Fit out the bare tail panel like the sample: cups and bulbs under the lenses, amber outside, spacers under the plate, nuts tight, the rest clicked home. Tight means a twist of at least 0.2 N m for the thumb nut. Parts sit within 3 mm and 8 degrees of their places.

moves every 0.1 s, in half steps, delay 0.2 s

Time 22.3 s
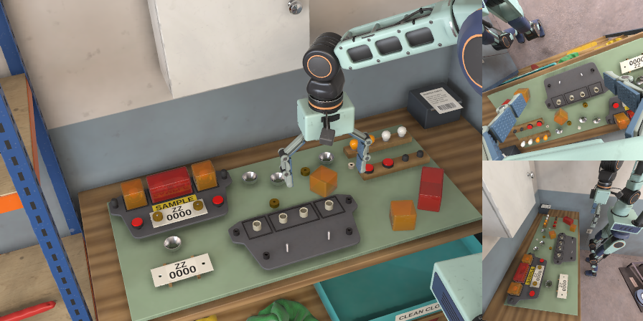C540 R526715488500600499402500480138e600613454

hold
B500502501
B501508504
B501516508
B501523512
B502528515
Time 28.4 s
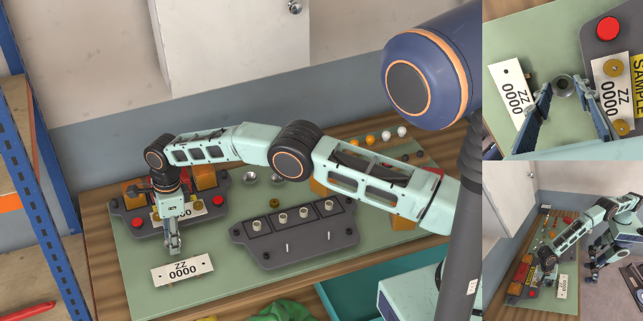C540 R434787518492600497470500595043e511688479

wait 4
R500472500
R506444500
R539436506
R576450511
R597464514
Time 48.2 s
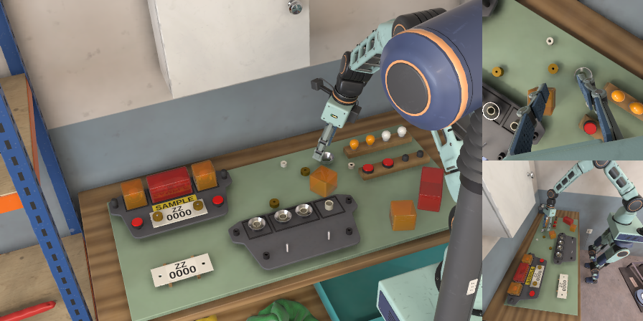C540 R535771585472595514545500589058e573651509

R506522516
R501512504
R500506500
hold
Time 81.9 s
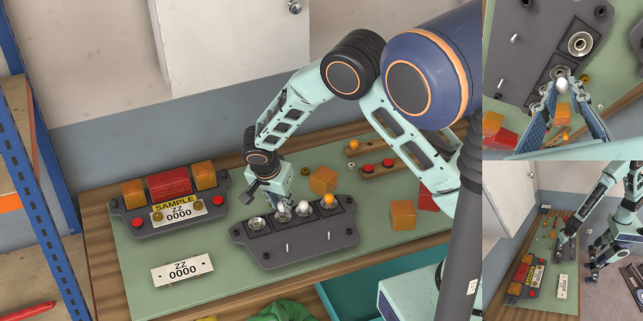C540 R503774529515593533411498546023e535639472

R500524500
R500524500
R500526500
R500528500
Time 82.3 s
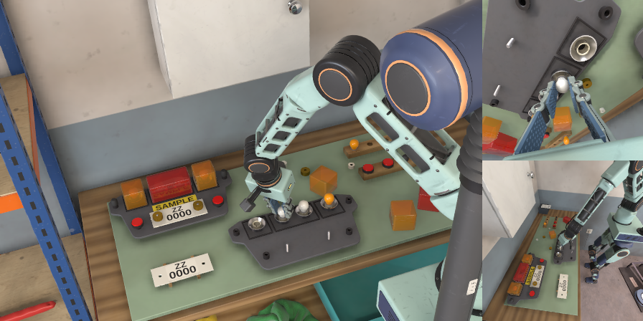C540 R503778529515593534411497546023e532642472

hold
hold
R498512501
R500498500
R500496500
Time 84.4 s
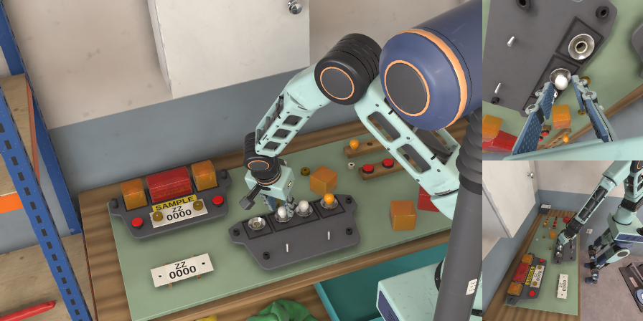C540 R504771530514593534411497546037e535639471

R549468560499494498500
R562484578499492498500
R568496584497492500500
R567500587500490500500e546504553
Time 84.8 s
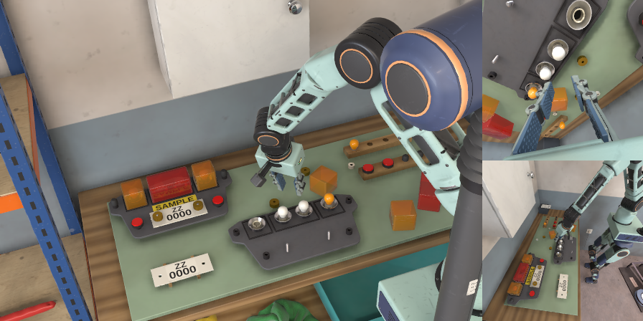C540 R515765544513593533409498541037e544635476

R569502586500490500500
R568502584499490498500
R568502584499492498500
R569504586500492500503
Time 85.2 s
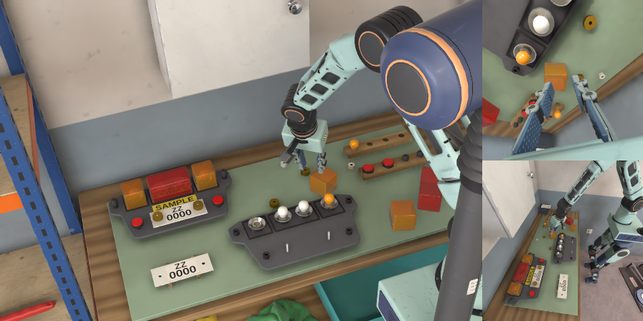C540 R527765561511594533406499535037e554636487

R568502584500490500500
R569502586500490500500
R566504586500490500500
R566510583500492497500
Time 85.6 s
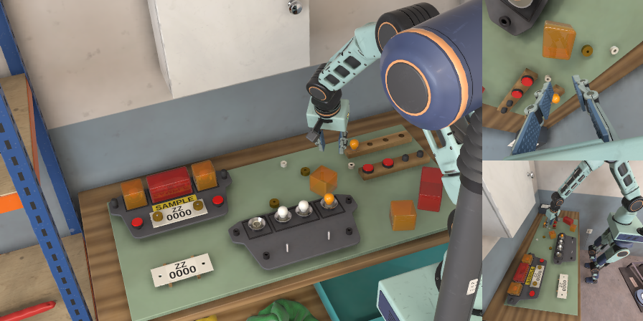C540 R544766582509594533404499528040e565641498

R557516572502492499500
R547520560500492500500
R533524538
R514524519
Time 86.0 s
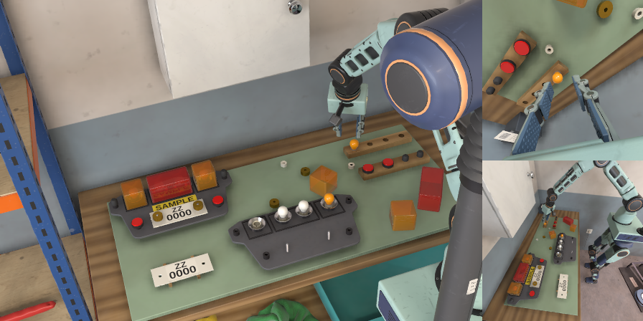C540 R555770597508594533403500522040e575649508

R502516506
R501508502
hold
R499500498
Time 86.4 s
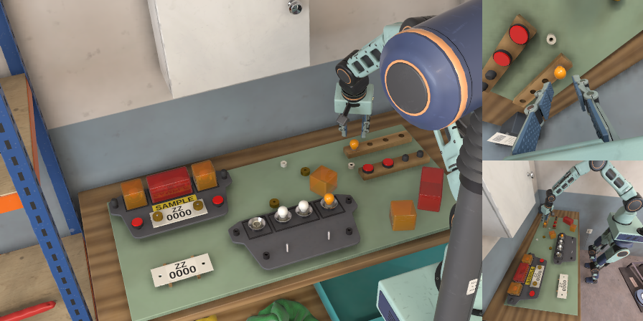C540 R557773598507594533403500522040e575653511

hold
hold
R500520500500498500500
R500538500
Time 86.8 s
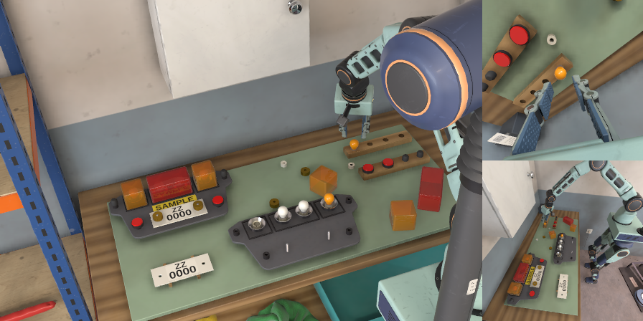C540 R556773598508594533403500522040e575652510

R500542500
R500532500
R502522499
R502514499
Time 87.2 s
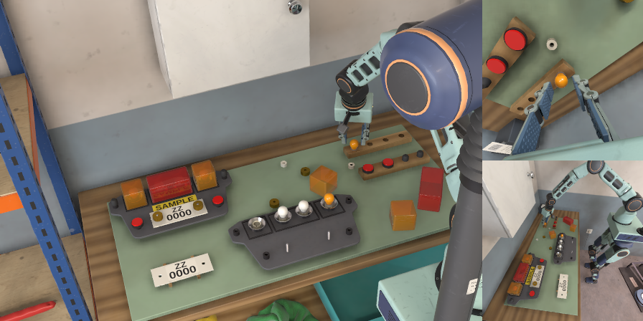C540 R556781598507594533402500521040e574657513

hold
hold
hold
R500500500500500500474
hold
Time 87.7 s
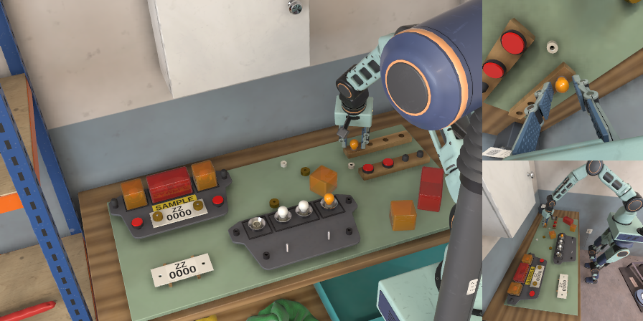C540 R557782598507594533402500522040e573658513

hold
hold
hold
hold
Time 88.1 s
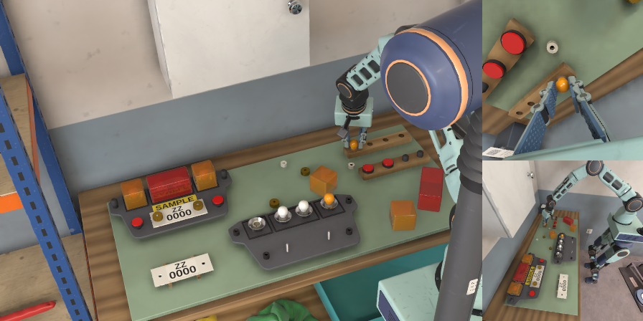C540 R557782598507594533402500522024e573658513

hold
hold
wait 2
R500478500e510488494
R499454498e514472485
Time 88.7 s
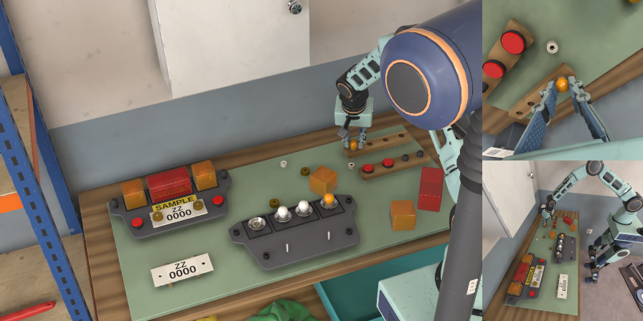C540 R557782598507594533402500522023e573658513

R492428491500504500500e508456475
R479422479500506500500e500448466
R459430459500506500500e482448458
R443446441500506500500
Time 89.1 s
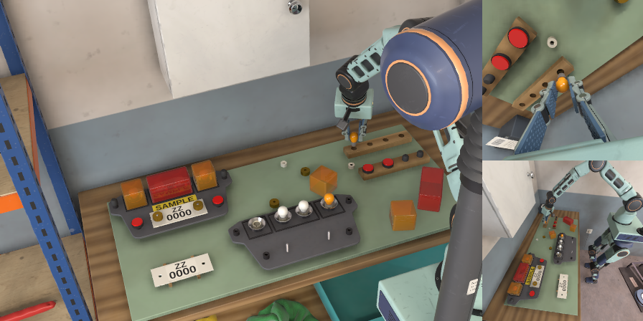C540 R555771597508594534403500523023e575649508

R433468431499508498500
R426486426499508498500
R426496424498508501500
R428500425498506501500
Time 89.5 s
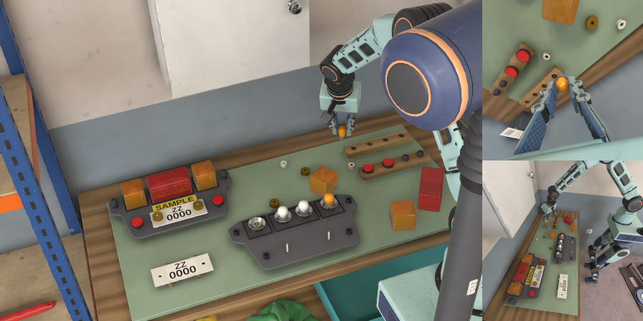C540 R542761583510594533404500528023e566640498

R426500424500506500500
R425502422500508500500
R425500425500508500500
R426500424497506500500e464496470
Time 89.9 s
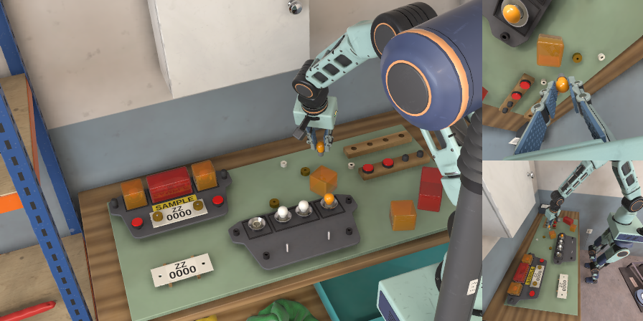C540 R527761566511594533406500533023e555636488

R428500425497506500500e467498471
R426500424500508500500e463500466
R424502421500508500500
R425502422500506500500
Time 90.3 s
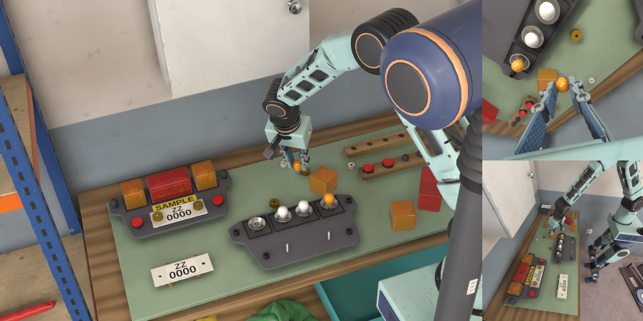C540 R509761547513594532408500539023e547636481

R426510426498506501500
R427518428498506501500
R441534440498506501500
R455544454501506502500
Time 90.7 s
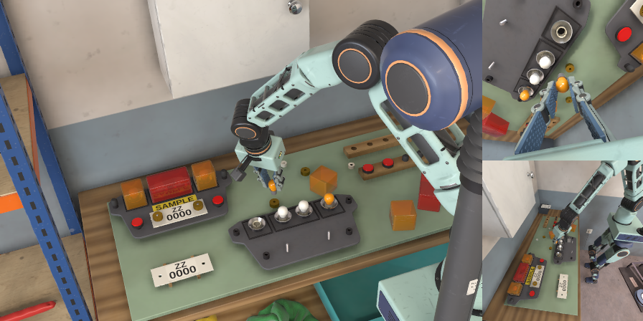C540 R493763531515594531410500544023e537638474

R476542476
R492530491
R500518500498500501500
R500508500
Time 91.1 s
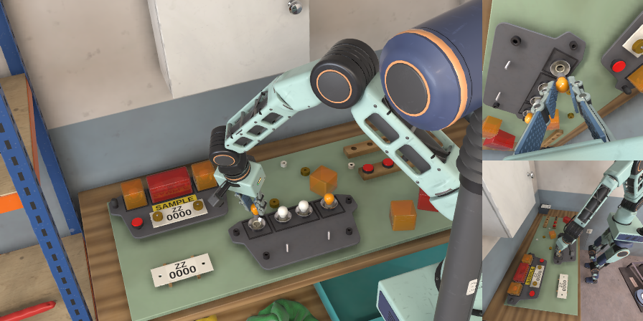C540 R487770524516594531411500546023e530644472

R500502500
hold
hold
hold
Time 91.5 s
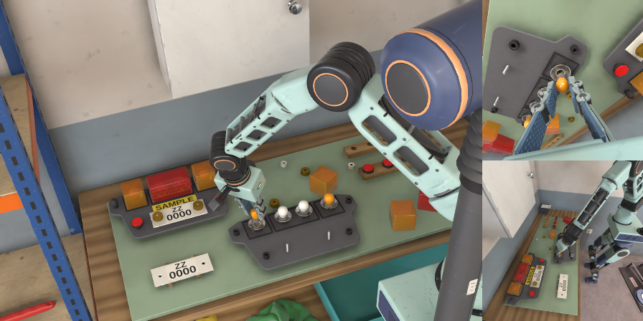C540 R487772524516594530411500546023e530644472

R500506500502500496500
R498512501502500493500
R497518500
R500520500502500499500
R500522500
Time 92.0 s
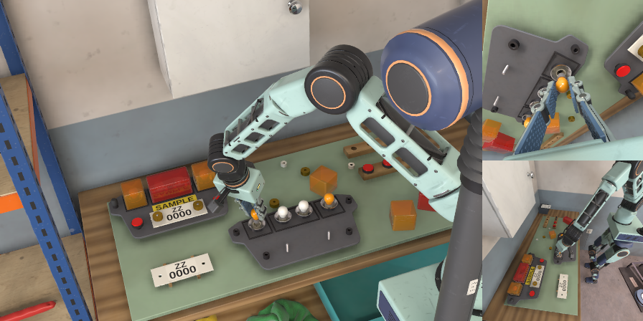C540 R486774524519593531411502546023e528647472

R500526500
R498524501
R500526500
hold
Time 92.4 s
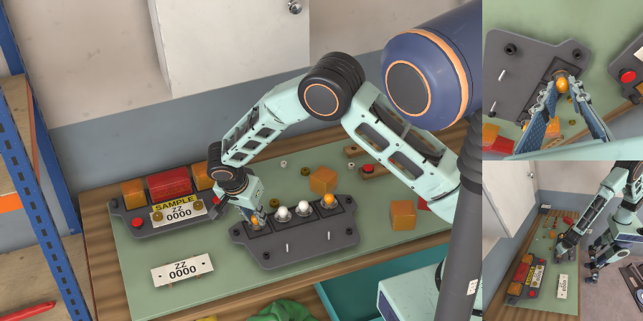C540 R487778524519593532411502546023e526649472

hold
R500512500
R500498500
R500496500
